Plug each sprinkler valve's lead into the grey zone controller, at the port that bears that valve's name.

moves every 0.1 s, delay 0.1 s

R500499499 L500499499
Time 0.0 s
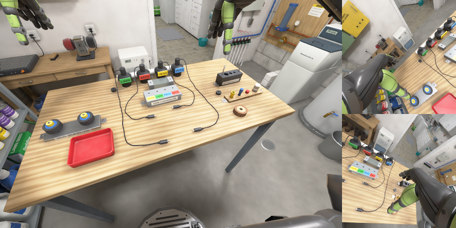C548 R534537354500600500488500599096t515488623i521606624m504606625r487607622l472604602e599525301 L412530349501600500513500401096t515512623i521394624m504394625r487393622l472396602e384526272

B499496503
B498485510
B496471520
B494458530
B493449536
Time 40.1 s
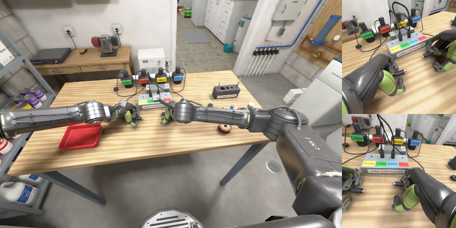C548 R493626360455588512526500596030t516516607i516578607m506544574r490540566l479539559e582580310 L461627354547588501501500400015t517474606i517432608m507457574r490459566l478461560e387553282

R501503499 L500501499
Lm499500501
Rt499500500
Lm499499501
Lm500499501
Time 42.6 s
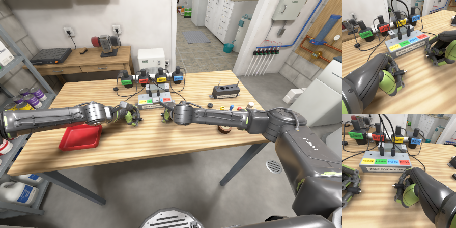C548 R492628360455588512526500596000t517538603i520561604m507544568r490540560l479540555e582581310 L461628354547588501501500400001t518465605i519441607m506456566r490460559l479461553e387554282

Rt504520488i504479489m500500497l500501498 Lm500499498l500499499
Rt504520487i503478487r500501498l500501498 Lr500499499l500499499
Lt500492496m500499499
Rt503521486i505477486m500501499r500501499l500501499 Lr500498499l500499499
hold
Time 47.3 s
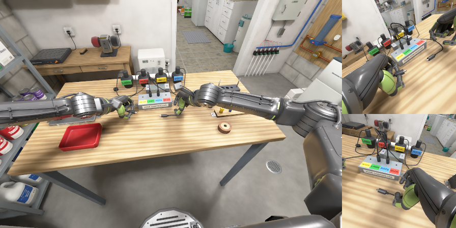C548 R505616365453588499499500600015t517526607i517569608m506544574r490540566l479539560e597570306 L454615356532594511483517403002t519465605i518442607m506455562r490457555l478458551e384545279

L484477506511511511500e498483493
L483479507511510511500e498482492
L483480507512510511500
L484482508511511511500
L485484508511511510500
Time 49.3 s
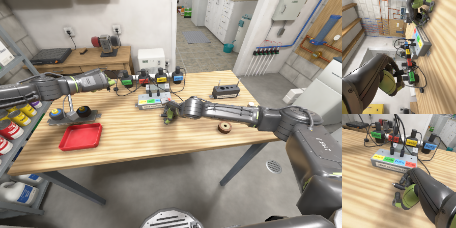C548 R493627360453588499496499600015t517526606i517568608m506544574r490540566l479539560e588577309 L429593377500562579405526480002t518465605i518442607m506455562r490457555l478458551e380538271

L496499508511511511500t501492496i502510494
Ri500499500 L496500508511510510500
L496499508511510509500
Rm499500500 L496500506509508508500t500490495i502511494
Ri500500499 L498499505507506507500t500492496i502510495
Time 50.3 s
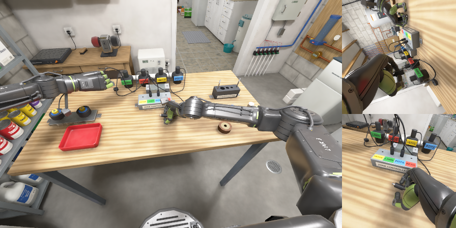C548 R493627360453588499496500600015t517526606i517568607m506544574r490540566l479539560e588577309 L425592383508541591400504508002t518465605i518442607m506455562r490457555l478458551e381545275

Rm501500501
hold
hold
Rt500505500i500495500
hold
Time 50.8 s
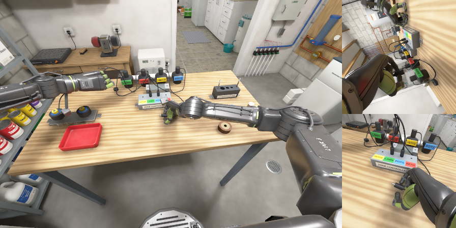C548 R493627360453588499496500600015t517526606i517568608m507543574r490540566l479539560e588577309 L425592383508541591400504508002t518465605i518442607m506455562r490457555l478458551e381545275

Ri501495500
Ri501495500
Ri501495500
Rt500498500i500499500
Rt500507496i501492495m500500498r500501499l500500499
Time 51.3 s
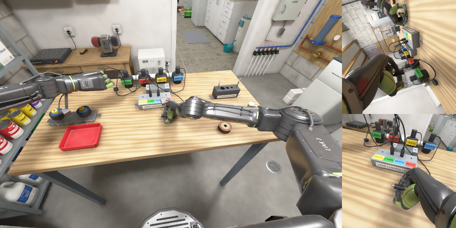C548 R493627360453588499496499600006t518531606i518560608m507543574r490540566l479539560e588577309 L425592383508541591400504508002t518465605i518442607m506455562r490457555l478458551e381545275

Rt501517491i503484489m500500497r500500497l500500497
Rt503524486i505479484m500500497
Rt502517491i503484490m500500497r500500497l501501497
Rt502516493i503485492m500500497r500500497l501501498
Rm500500497r500500497l501501498
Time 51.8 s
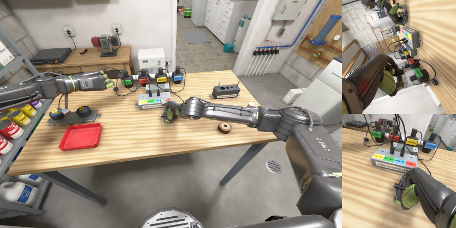C548 R493628360453588499496500600001t518535604i519557605m507544570r490540562l479540556e588578308 L425592383508541591400504508002t518465605i518442607m506455562r490457555l478458551e381545275

Rt501511495i502487494m500500497r500500497l500500498
Rt501509496i502489496m500500497r500500497l500500498
Rt501510495i502488494m500500497l500500498
R500495499501499498500m500500497r500501498l500501498
R499486499503497495500t501513493i503485492l500501498
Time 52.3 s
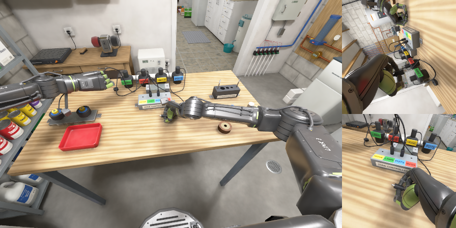C548 R493627360453588499496500600001t518534605i518558607m507544565r491540558l479540553e588577309 L425592383508541591400504508002t518465605i518442607m506455562r490457555l478458551e381545275

R497476500506495492500i503486492m500501498r499501499
R496469501508494489500t500509495i502489494r499501499l500501499
R494467502509493487500m500501499
R492468503510492487500r500501499e485474512
R491470504510492487500t501509495r500502499
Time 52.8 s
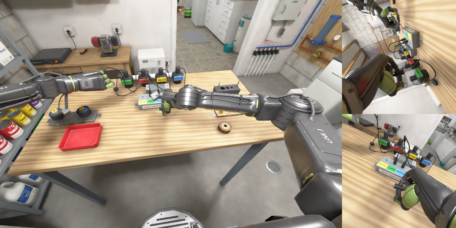C548 R491614361470595506485489598002t518534605i518558607m507545563r490541557l478542551e585569313 L425592383508541591400504508002t518465605i518442607m506455562r490457555l478458551e381545275

R491471505510492486500
R491472505510492486500
R490473505510492487500
R490476505509492487500
R489479506509492486500
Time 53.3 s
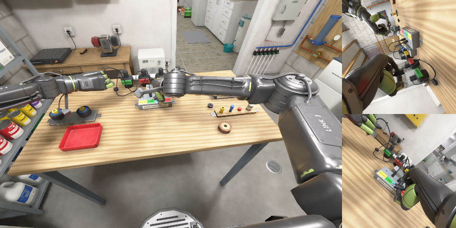C548 R486599365493597521466478591002t518534605i518558607m507545563r490543556l478542551e575557318 L425592383508541591400504507002t518465605i518442607m506455562r490457555l478458551e381545275

R489481506510492486500
R489483506510492487500e481481503
R490485506510493487500
R489487506510492487500
R489490507510492487500
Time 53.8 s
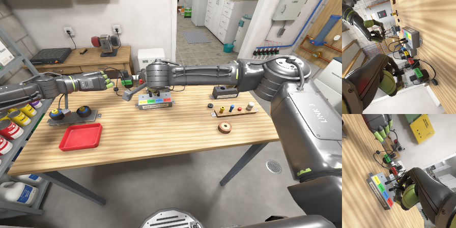C548 R481590369514591539446474580002t518534605i518558607m507545563r490543556l478542551e565547320 L425592383508541591400504507002t518465605i518442607m506455562r490457555l478458551e382545275

R489492507510492487500
R489493506510492487500
R489496506510492487500t500509495
R489498507510492487500
R489499507510492487500
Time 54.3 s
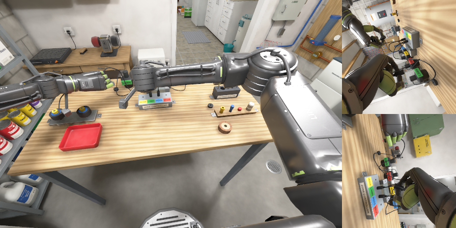C548 R475587374528577557429477566002t518534605i518558607m507545563r490543556l478542551e555542320 L426592383508541591400504507002t518465605i518442607m506455562r490457555l478458551e382545275

R489501507510492487500e482494498
R489503508510492487500e482496498
R490506509510492487500
R491511510510492487500
R492519512509492487500t501512494i503486492
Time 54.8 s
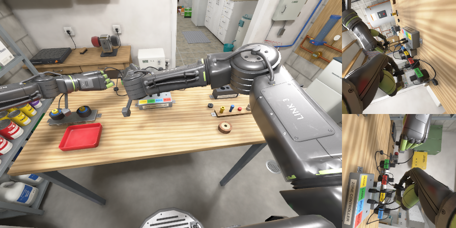C548 R468588380535556575415486551002t518534605i518558607m507545563r490543556l478542551e546540320 L426592383508541591400504508002t518465605i518442607m506455562r490457555l478458551e382545275

R494527514508493488500t500509496i502489494
R497531514507494491500t501510495i503488493
R500528510504496495500
R503521507502499498500e494513499
R503513504t501509495i497490494
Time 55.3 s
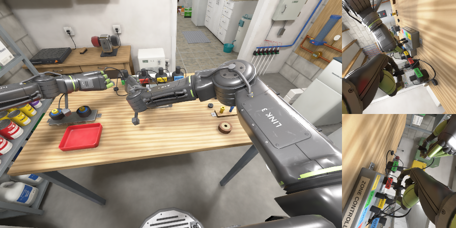C548 R466602388536541584409496541001t517534606i525557607m507545563r490543556l478542551e539550319 L426592383508541591400504507002t518465605i518442607m506455562r490457555l478458551e382545274

R502506501
Ri496490494
R502500499
hold
hold
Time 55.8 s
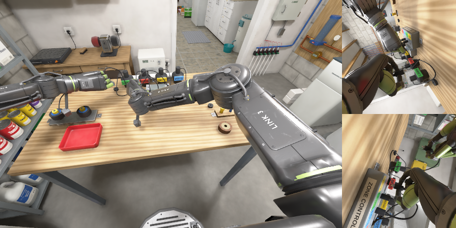C548 R467605389536541584409496541002t518534606i520558607m507545563r490543556l478542551e538552319 L426592383508541591400504508002t518465605i518442607m506455562r490457555l478458551e382545275

hold
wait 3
Rt502509495
R502498500
hold
hold
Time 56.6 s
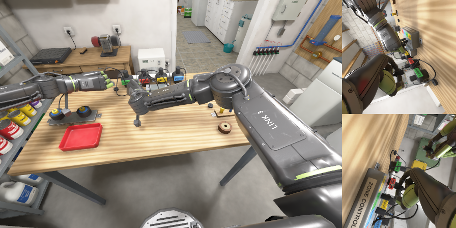C548 R467605389536541584409496541002t519534605i520558607m507545563r490543556l478542551e538552319 L426592383508541591400504508002t518465605i518442607m506455562r490457555l478458551e382545275

hold
R501502499499499500500
R501504500497499501500
R501506501496500501500
R500505501
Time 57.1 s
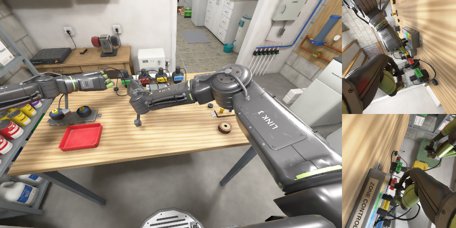C548 R467607389536543583409497541002t519534605i520558607m507545563r490543556l478542551e538553319 L426592383508541591400504508002t518465605i518442607m506455562r490457555l478458551e382545275

R500504500498500500500
R501503500
R501503499500500501500
R501504498501500502500
R502504498502500504500
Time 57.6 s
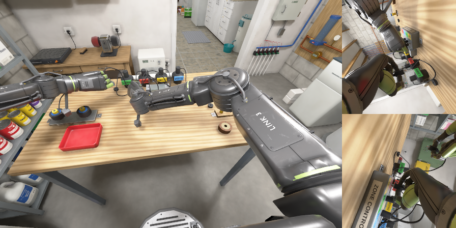C548 R467610390535545582409497541002t519534605i520558607m507545563r490543556l478542551e538554319 L426592383508541591400504508002t518465605i518442607m506455562r490457555l478458551e382545275

R503505498503500506500
R503507498502500506500t502512494i502487492
R502509498502499506500t503515492i503484490
R501511497502499507500t504517491i504482489
R500513497502500507500t504519489i504481487
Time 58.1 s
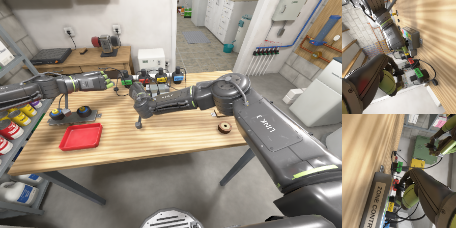C548 R467611391531544584410485541001t517535605i518558607m507545563r490543556l478542551e540558320 L426592383508541591400504508002t518465605i518442607m506455562r490457555l478458551e382545275

R500515496502500506500t505521487i505479485
R499510498504499505500t503519488
R501505499502499504500t502518489i503484490
R501504499500500501500t503521486i504482487e498502499
R500501500499500497500e494494500
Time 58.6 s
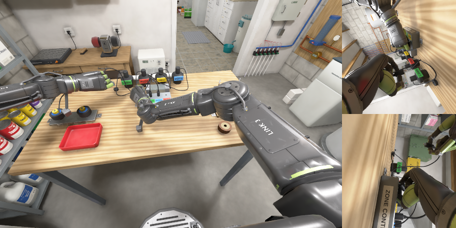C548 R467615390526544586411476540000t518540604i520550605m507546562r490543556l478542551e542564320 L425592383508541591400504508002t518465605i518442607m506455562r490457555l478458551e381545275

R500497500497500493500t504523483i505479483
R501493499497500492500t504524483
R501490499498500493500t504524482
R501493499499500496500t503522485i504481485
Rt503519488i504483488
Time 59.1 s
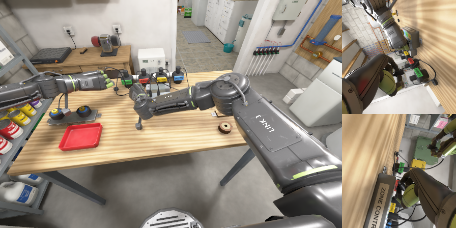C548 R467612390532545584409488541000t518540606i520550607m507545562r490543556l478542551e540558319 L426592383508541591400504508002t518465605i518442607m506455562r490457555l478458551e382545274

hold
R501498499500500500500t503519487i504483487
Ri504483486
hold
hold
R501487496499500501500
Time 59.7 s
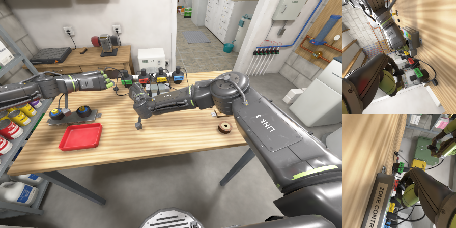C548 R467612390532545584409489541000t518541607i520550608m507545562r490543556l478542551e539557319 L426592383508541591400504508002t518465605i518442607m506455562r490457555l478458551e382544274

R499474493498501502500
R497462489497503504500
R496458484495505507500e501476500
R500464482492506510500e505478500
R505474483490507512500e509487501
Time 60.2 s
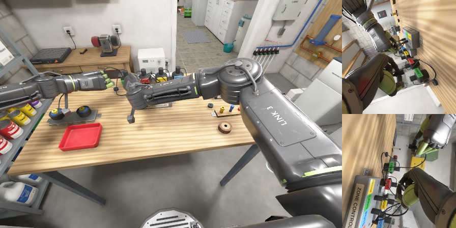C548 R465596384532553579413484546000t518541607i520550608m507545562r490543556l478542551e542549320 L426592383508541591400504508002t518465605i518442607m506455562r490457555l478458551e382545274

R510484486490508513500e513493501
R512489487490508513500
R514494487490508513500
R515494488490508513500
R516497488490508513500
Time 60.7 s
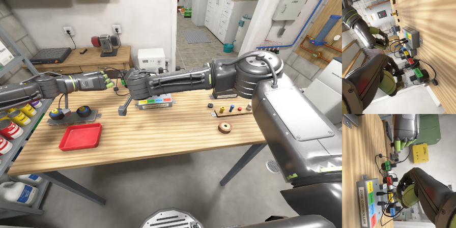C548 R470591376526574562426474562000t518541607i520550608m507545562r490543556l478542551e550545320 L426592383508541591400504508002t518465605i518442607m506455562r490457555l478458551e382545275

R516498489490508513500
R516500489490508512500
R516501489490508512500
R516502490491507513500
R516504490490507513500e521507498
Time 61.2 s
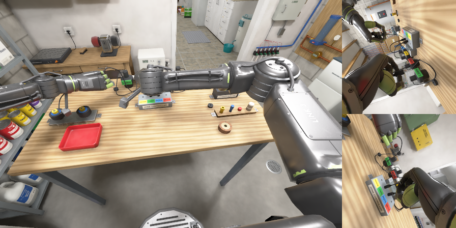C548 R478591369514588544443471577000t518541607i520550608m507545562r490543556l478542551e560548320 L426592383508541591400504508002t518465605i518442607m506455562r490457555l478458551e382545275

R516507490490508513500
R515508490490508513500
R515510490490507512500
R515511490490507512500
R515513490490508513500
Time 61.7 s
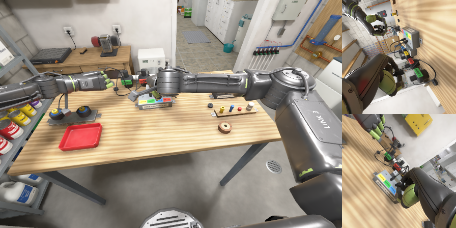C548 R485597364497596526461475588000t518541607i520550608m507545562r490543556l478542551e572553319 L425592383508541591400504508002t518465605i518442607m506455562r490457555l478458551e381545275

R514515491490508513500
R514517492490507513500
R514518492490507513500e520515491
R513519492490508513500
R513520491490508513500
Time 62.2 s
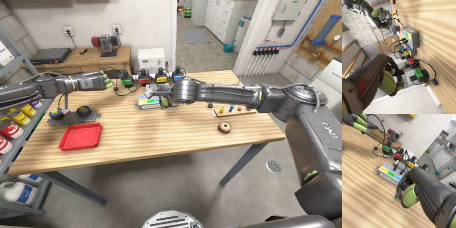C548 R491606359475596510480485597000t518541607i520550608m507545562r490543556l478542551e583563315 L425592383508541591400504508002t518465605i518442607m506455562r490457555l478458551e381545275

R513522492490508513500
R511524493491507512500
R508526495492506510500
R504527497494504507500
R502522499497502504500e500511496
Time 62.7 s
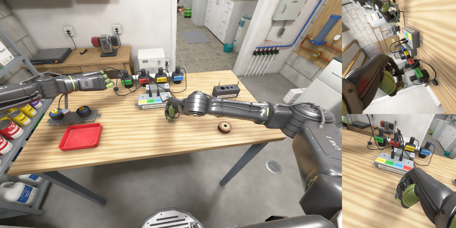C548 R495620355455590499495498600000t518541607i520550608m507545562r490543556l478542551e591573308 L425592383508541591400504508002t518465605i518442607m506455562r490457555l478458551e381545275

R501515499499501502500e500506498
R501509499
R500506499
hold
hold
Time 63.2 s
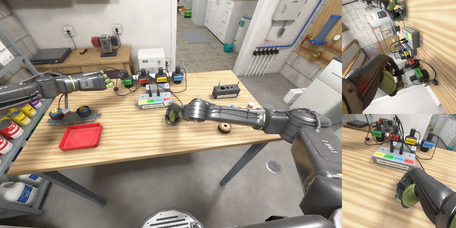C548 R495626355453588498496500600000t518540607i520550608m507545562r490543556l478542551e592577307 L425592383508541591400504508002t518465605i518442607m506455562r490457555l478458551e381545275

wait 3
Rt502517488i503486488m500500502r500500501
Rt501506495i501498495r500498503l500500502
Rt499491499i498513499m500497508r500499505l501497505
Rt499486501i497518500m499498511r500498506l501497507
Rt499485502i497516501m499499512r500499504
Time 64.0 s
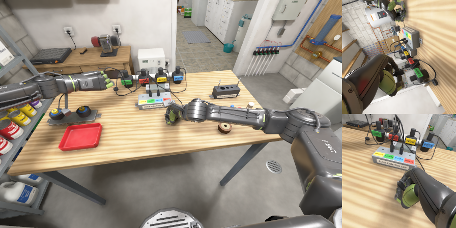C548 R495626355453588498496500600000t518537605i519557607m507543565r490542560l479540554e592577307 L425592383508541591400504508002t518465605i518442607m506455562r490457555l478458551e381545275

Rt500489502i499510501m499501508r500500502l500500504
R501499499t500496500i500503501m500501503r500500502l500500502
Rt500500499i500499500r500500502
Ri500498500m500500499r500500502
Rm500500499r500500502
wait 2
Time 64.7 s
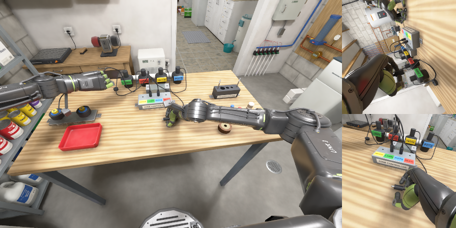C548 R495626355453588498496500600015t517526606i517568608m506544574r490541565l479539559e592577306 L425592383508541591400504508002t518465605i518442607m506455562r490457555l478458551e381545275

R502500501500493500500
R503501502500488500500
R503502502500491500500
R501503500
hold
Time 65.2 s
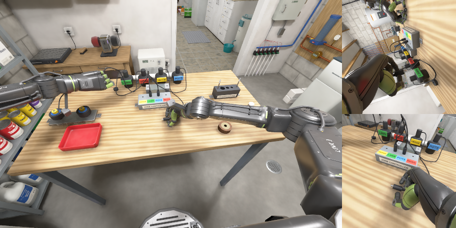C548 R496627356454588492484500599015t517526606i517568608m506544574r490541566l479539559e593576306 L425592383508541591400504508002t518465605i518442607m506455562r490457555l478458551e381545275

hold
Ri500501500
hold
R501502499
hold
hold
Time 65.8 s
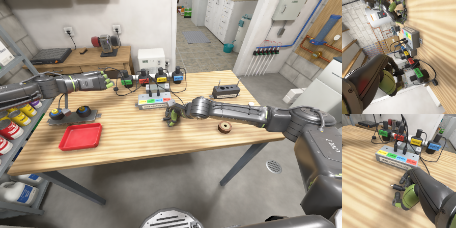C548 R496627356454588492484500599015t518526606i517568607m506544574r490541566l479539559e593576307 L425592383508541591400504508002t518465605i518442607m506455562r490457555l478458551e381545275

Rt500505501i500496501
hold
Ri500495500
Ri501495500
Rt499502500i500495500
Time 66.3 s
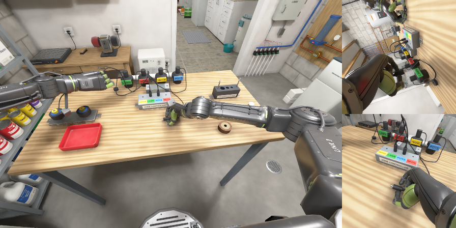C548 R496627356454588492484500599009t518530607i518565608m506544574r490541566l479539559e593576307 L425592383508541591400504508002t518465605i518442607m506455562r490457555l478458551e381545275

Rt499498500i500495500
Rt499496500i500495500
Ri500495500
Ri500495500
R501502497500500500500i501495500
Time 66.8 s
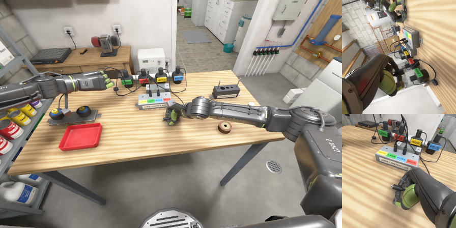C548 R496627356454588493484500599007t518528606i518558608m506544574r490541566l479539559e593576306 L425592383508541591400504508002t518465605i518442607m506455562r490457555l478458551e381545275

Ri501495500
Rt500505498i501496497
Rt501516494i503487491m500500497r500500498l500501498
Rt503526487i505480483r500500497l501500497
Rt503526486i506477482m500500497l501500497
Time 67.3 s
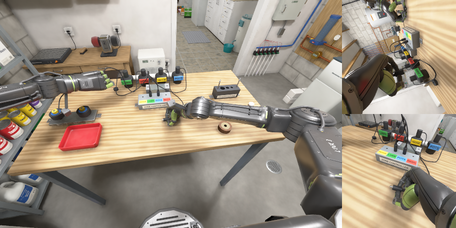C548 R496627356454588493484500599004t518530606i519554607m506544574r490541566l479539559e593576306 L425592383508541591400504508002t518465605i518442607m506455562r490457555l478458551e381545275

Rt503525485i506476482m500500497r500500497l501501498
Rm500500497r500500497l501500498
Rt503525484i506475481m500500497l500500498
Ri506474480m500500497r500500497l500500498
hold
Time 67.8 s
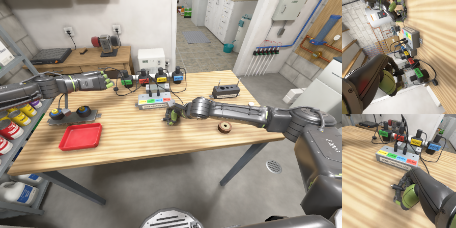C548 R496627356454588493484500599001t519533606i519555608m506544568r490541561l479540555e593576307 L425592383508541591400504507002t518465605i518442607m506455562r490457555l478458551e381545275

R500497499501500498500t502525483m500500497r500501497l500501498
R499488500503498495500
R497477500506496493500t502524484i506474480m500500497r500501498l500501498
R496469501509494490500t502520488i505477484m500500497r500501498l500501498e491478511
R494466502510493488500t501515490i504480487r499501497e487475513
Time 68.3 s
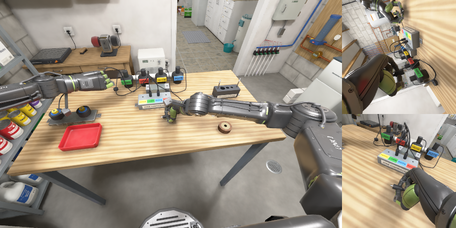C548 R495621356461592497480495598001t518534607i519556609m506544564r490542557l479541552e592573308 L425592383508541591400504508002t518465605i518442607m506455562r490457555l478458551e381545275

R491466503510493487500t501511493i503484490m500501498l500501498e485475513
R490469504510493487500r499501499l500501499e483478512
R490470506511493487500m500501500e482478511
R489472506511493487500e481479510 Lt501493497i502511493
R489473506511493487500e480479509
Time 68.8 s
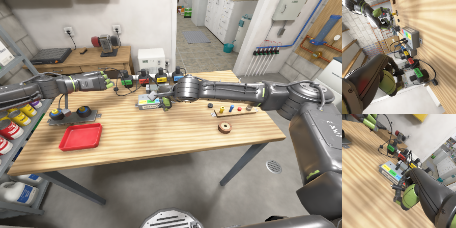C548 R491605360484598512464483592002t518533607i519556610m506545562r490543555l478542550e584560314 L425592383508541591400504508002t518465605i518442607m506455562r490457555l478458551e381545275

R488475507510493487500e479479509
R488477507510493487500e477479507
R488480507511493487500
R488482507511493488500
R488485507511493488500
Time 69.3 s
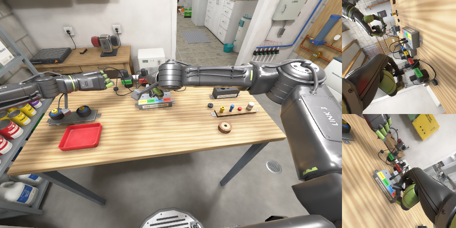C548 R485592365506595530447478582002t518533607i519556610m506545562r490543555l478542550e573548318 L425592383508541591400504507002t518466606i519442606m506455562r490457555l478458551e381545275

R488488508511493487500
R488490508511493487500
R487491508511493488500
R487494507510493488500t501513493i503482488l500500501
R488495508510493488500t501512494i503483489e479490500
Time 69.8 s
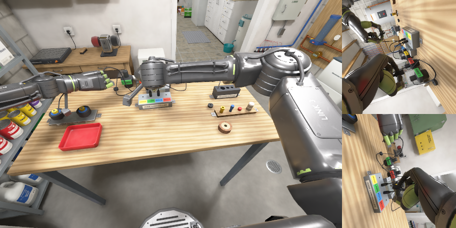C548 R478586370522584550431477569002t518533607i519556610m506545562r490543555l478542550e562542320 L425592383508541591400504507002t518466606i519442606m506455562r490457555l478458551e382545275

R488497508511493487500
R488499508511493487500
R487502508511493488500t501513492i504482488
R488504509511492488500t501512493i504484489
R489508510510492487500
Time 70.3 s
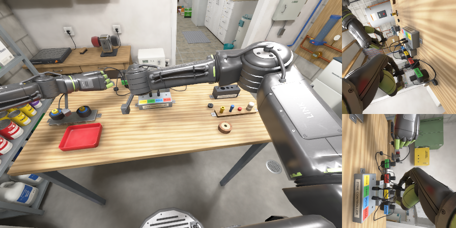C548 R471586376533565568418484555002t518533607i518556610m506545562r489543555l477542551e551539320 L426592383508541591400504507002t518466606i519442606m506455562r490457555l478458551e382545275

R490511512510493487500
R491519514510493489500t500513493i504482488 Lt500491496i502510495
R493528515509494490500t500512494i504483489
R497531514507495492500t500515492i504481487e484521500
R500527511504497496500t501517490i505479485e489515499
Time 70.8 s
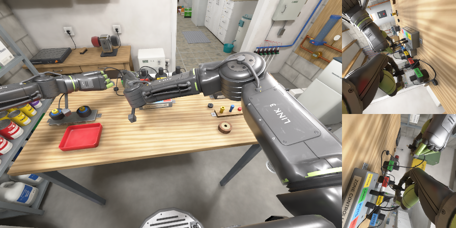C548 R466596385536544582410495543002t518533607i518556610m506545562r489543555l477542551e541545320 L426592383508541591400504507002t518466606i519442606m506455562r490457555l478458551e382545275

R502519507502499498500t502520488i506477482e495513499
R502513503t501516491i504480486r500501500l501500499e497513500
R502506501t501512494i504484489e498507499
R502502500l501500500
hold
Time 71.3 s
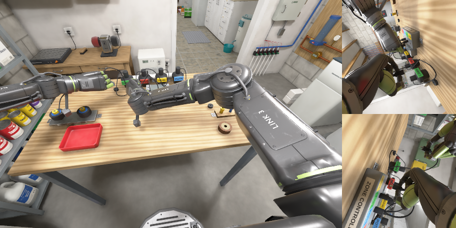C548 R467604388536541584409497541002t518533607i518556610m506545562r490543555l478542550e538551319 L426592383508541591400504507002t518466606i519442606m506455562r490457555l478458551e382544274

hold
hold
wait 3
R501502500500500502500
R500505500499500503500
R500506500499500503500
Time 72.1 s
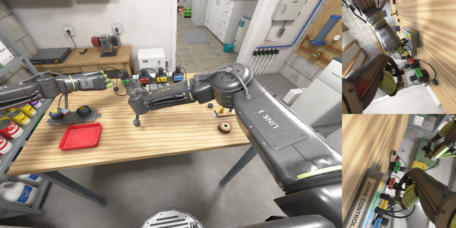C548 R467605388536541584409496541002t518533607i518556610m506545562r490544556l478542551e538552319 L426592383508541591400504508002t518466606i519442606m506455562r490457555l478458551e382545275

R499505500499500502500
R500504500
R500504499500499501500
R501504499
R502503499501500502500
